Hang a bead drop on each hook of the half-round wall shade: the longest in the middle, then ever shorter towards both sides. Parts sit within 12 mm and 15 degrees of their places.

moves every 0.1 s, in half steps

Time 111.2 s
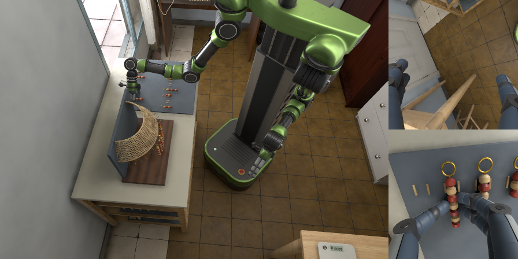C559 R411828504500600500509500600010t500486645i512513646m488514646e498780514 L585829387468585458552553567126t500575645i512426647m488426646e646778467

R475486490
R458494490
R461508493
R480516497
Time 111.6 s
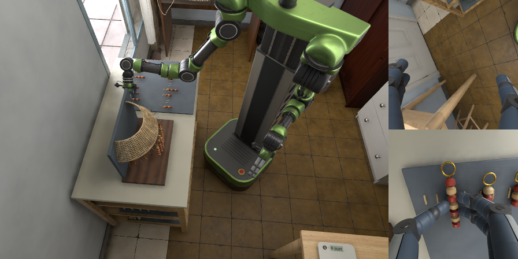C559 R405827502500600500509500600010t500486645i512513646m488514646e493776513 L585829387468585458552553567126t500575645i512426647m488426646e646778467

R496508499
R503490501
R504470501
R503454501
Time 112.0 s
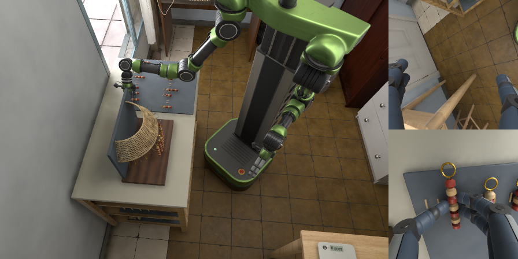C559 R405827502500600500509500600010t500486645i512513646m488514646e492776513 L585829387468585458552553567126t500575645i512426647m488426646e646778467

R502460499
hold
hold
hold
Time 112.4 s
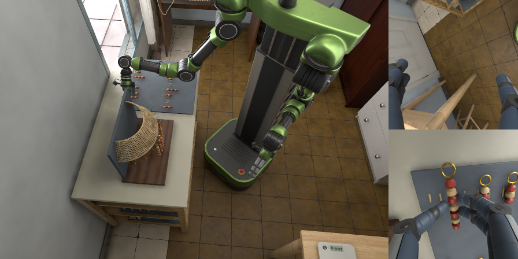C559 R404822502500600500509500600010t500486645i512513646m488514646e492776513 L585829387468585458552553567126t500575645i512426647m488426646e646778467

hold
R524494489498498501500
R548488474498496501500t500502499
R577484460496492501500m500498499
R592480450495490504500t500502500i500498500
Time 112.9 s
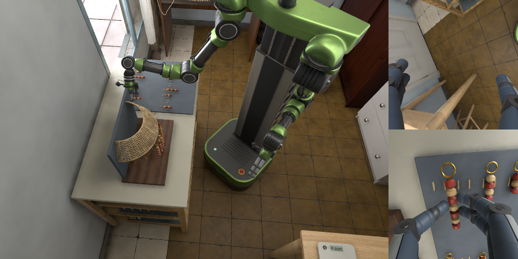C559 R411821498500600499506501600011t500486645i512513646m488514646e498779512 L585829387468585458552553567126t500575645i512426647m488426646e646778467

R605482443493488505500
R612484439492488503500m500499500
R615486435492486503500
R615490435491486503500m500498500
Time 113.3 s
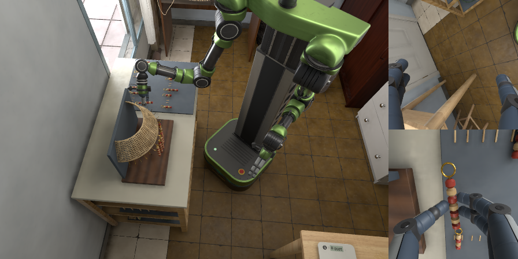C559 R431818487497600494498505600011t500486645i512513647m488514646e515786509 L585829387468585458552553567126t500575645i512426647m488426646e646778467

R614494433489484506500i500497499
R614496432489484506500
R610498428489484506500t500503499
R609498425489486506500
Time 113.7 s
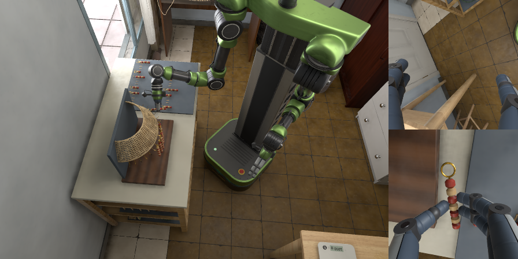C559 R451817475494599488488511599011t500486645i512513647m488514646e534789509 L585829387468585458551553567126t500575645i512426647m488426646e646778467

R603498420488486507500
R599498415486486507500
R592498407484488508500
R586498401483488511500
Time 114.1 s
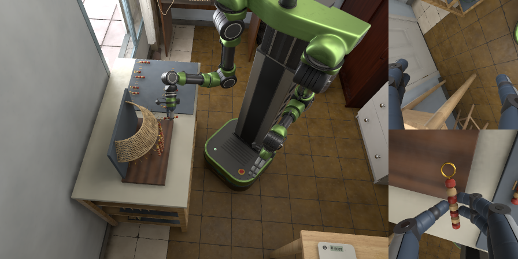C559 R469817459490597480479518596011t500486645i512513647m488514646e550789512 L585829387468585458551553567126t500575645i512426647m488426646e646778467

R572496393483490512500
R559496387481490513500
R544494380480492516500
R532494376477494519500
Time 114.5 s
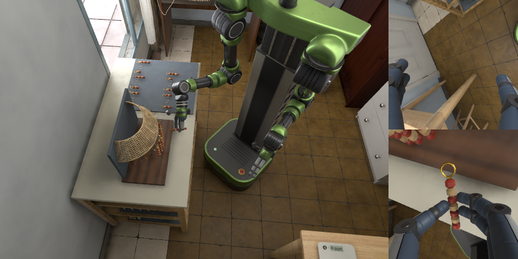C559 R481816439484594469472526592011t500486645i512513647m488514646e555788519 L585829387468585458551553567126t500575645i512426647m488426646e646778467

R518494372476498521500
R505494371475500524500
R489492370474502528500
R477492372475504530500
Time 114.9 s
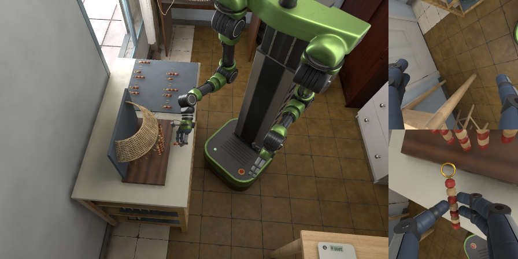C559 R483815415471585456467534588011t500486645i512513647m488514646e549789519 L585829387468585458551553567126t500575645i512426647m488426646e646778467

R466492376474508533500
R455492380474510533500
R447494389474514535500
R441494396476516534500
